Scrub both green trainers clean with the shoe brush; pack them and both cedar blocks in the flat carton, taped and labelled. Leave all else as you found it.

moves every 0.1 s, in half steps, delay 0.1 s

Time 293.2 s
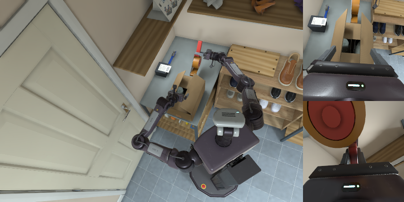C561 R522825515410500543465441427022e593796407 L484820421530571564590500457110e417777317

L500564500
L499562498
R500494491 L500562496
R497498486 L499558494
R494502480 L500552496
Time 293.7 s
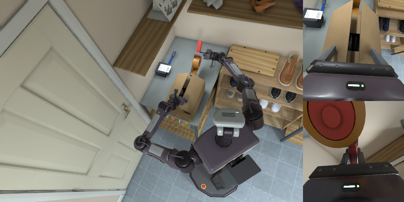C561 R522825514410500543465441427022e594796407 L485838422530571564590500457110e419785316

R492504473 L500544496
R492506468 L499540494
R491504471 L499536494
R492500477 L499532494
R489498476 L497524495
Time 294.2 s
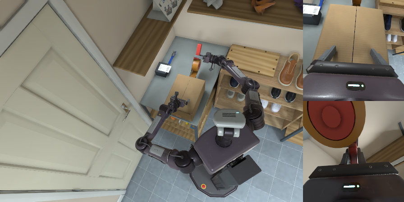C561 R520827508410500543465441427022e601800403 L485846422531570565590500457110e419790315

R489498476
R490500481
R491496487
R491484487495500503500
R489468483498500501500
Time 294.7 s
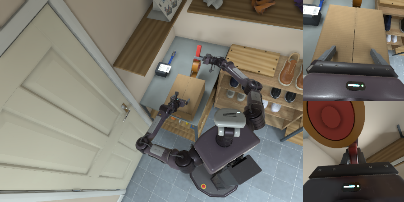C561 R520827506410500544464444425022e605802401 L485846422531569565590500457110e420790315

R486452478502498499500
R484442475504498498500
R482438471506498499500e526478497
R483438468508498498500
R480436463517498493500 L497522490
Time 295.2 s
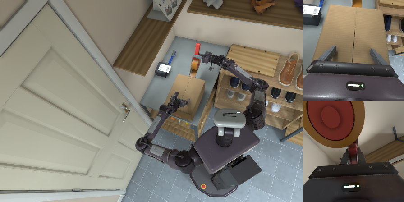C561 R518814501410500544461455420022e612798400 L485846422531569565590500457110e419790315

R475434457526498488500
R475436454529500487500
R476444452527500488500
R470460439529500487500
R463474427531500486500
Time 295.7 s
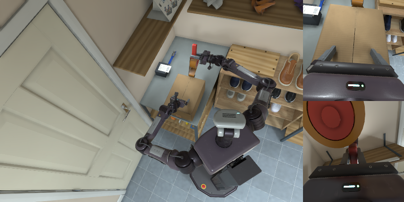C561 R511798489410500544457483411022e621791398 L485846422531569565590500457110e419790314

R464490429527498488500
R469498437526498488500
R468500436521500489500
R464500429519500490500e509496495
R461502423520498491500e504498498
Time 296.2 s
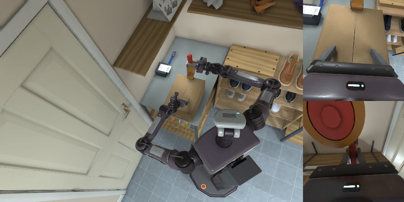C561 R502796470410500544456510411022e626790395 L485846422531569565590500457110e420790315

R460504422520498491500e500502500 L496520493
R459506420519500490500 L494512494
R458508418519500490500 L492502493
R457510416519498490500 L486480491
R460512417518498491500 L477456492
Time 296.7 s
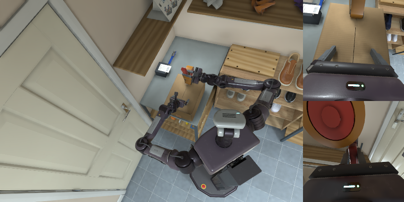C561 R492796448410500544459532415022e627790395 L484846421531571564590500457110e419790315

R461512414519500492500 L451452497
R460514413519500492500 L421466501
R458516414516500491500 L401484506
R456518415516498491500 L397496510e488480477
R458520414516498491500 L410512510
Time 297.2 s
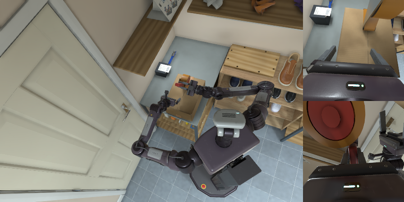C561 R481799425410500544463552423022e621797396 L464838422531571564590500457110e415784309

R459520415514500492500e448542505 L433524511
R459522411515500494500e437548502 L466538509
R457524407515500494500 L491544509
R457524407514500492500 L503536505
R454526407514498492500 L506524503
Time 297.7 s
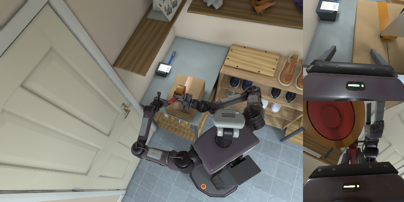C561 R469804402410500544468570436022e606809396 L452846425531571564590499457110e415785308

R455528408514498492500 L504520500
R457528412514500492500e417550468
R458524418512500496500e419544464
R461520423507500496500e426540460 L500518496498500505500
R467518429504500498500e437532459 L500518496
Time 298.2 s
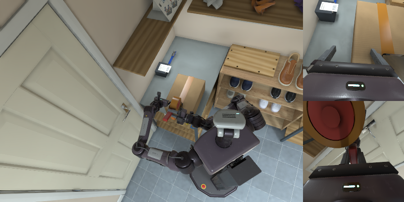C561 R457811378410500544475583449022e585823388 L453846426533569564590498457110e416786308

R470514436502500499500
R477504449500500500500
R484496461
R490504478
R497516490
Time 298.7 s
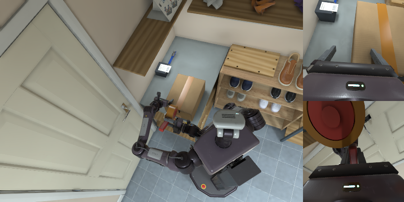C561 R450813363410500544476584451022e571830378 L452846426533569564590497457110e416786309

R505518504504498500500 L502518495
R509514513
R507518512504500498500
R504526507
R504530507
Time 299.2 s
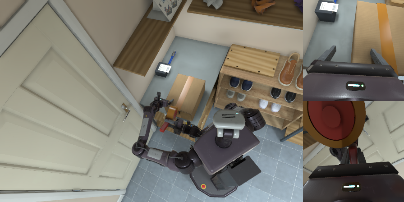C561 R450819364410500543476583450022e573831378 L452846426533569564590497457110e416786308

R506532506e505498504
R507534508e504498503
R505530509e503500501
R505522509e503500501
R502514504e497500499
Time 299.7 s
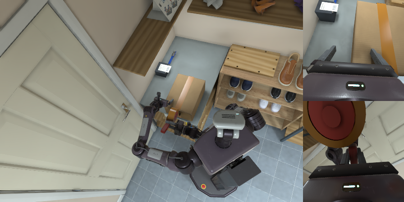C561 R451828364410500543476583450022e574831377 L452846426533569564590497457110e416786308

R492504481e478504485
R481496460e463510470
R484494466e472508477
Re489502492
hold
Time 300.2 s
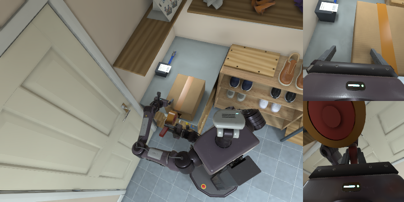C561 R448829358410500544477585452022e570833372 L452846426533569564590497457110e416786309

hold
hold
R502498499
R502498499
R504500503
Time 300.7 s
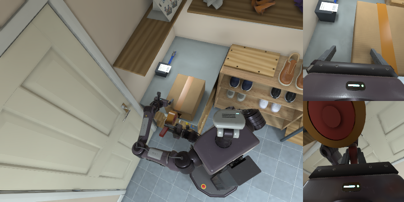C561 R448829358410500543477585452022e570833372 L452846426533569564590497457110e416786308

R506502506
hold
hold
hold
R502488499 L499510494
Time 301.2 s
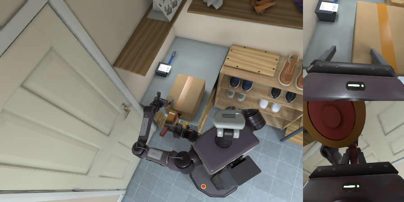C561 R448829359410500543477585452022e571833373 L452846426533569564590497457110e416786308

R501474497 L499500494
R501456493 L497480495
R500444487503496501500e487490514 L497460495
R500454475501480502500 L499444494
R503474464499464503500 L503442494500502500500
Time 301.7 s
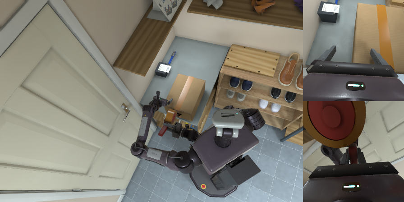C561 R447820357408500540478584451022e569832373 L451841425531570564590499457110e415784307

R507490458500450504500 L521442500500504496500
R508500452498442505500 L540446503501506490500
R512504450498438505500e539438572 L563452507500510484500
R515506447498438505500e524438562 L579458507500512479500
R514506449497442504500e509448545 L589464509502512478500
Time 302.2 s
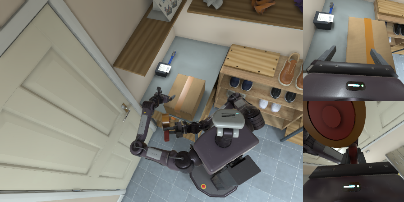C561 R448818344401495490502582443022e580820391 L461826426542567562587491451110e414780309

R514504458499452503500e498460530 L589472509502512478500
R512502468499462503500e493470522 L579476507501512481500
R511502478499470503500e490478515 L562482505500510484500
R508500485501480502500e491486509 L542488502501506488500
R506498490501488502500e493492504 L528492501501504493500
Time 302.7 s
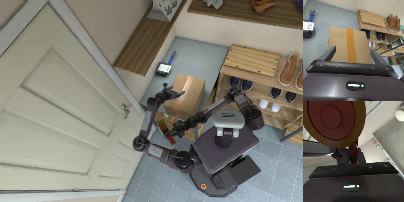C561 R451820335412492453522581445022e580811399 L481820428559557557578476443110e418782316

Re495496503 L515494499
hold
hold
hold
R502498499502500504500
hold
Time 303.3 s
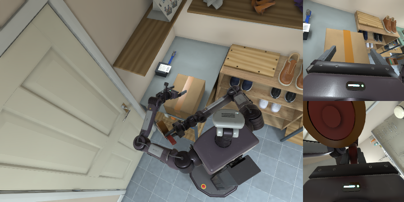C561 R451820334414492450524581446022e579810400 L483819429561556556577475442110e419783317

L505500502
hold
hold
hold
B500500501
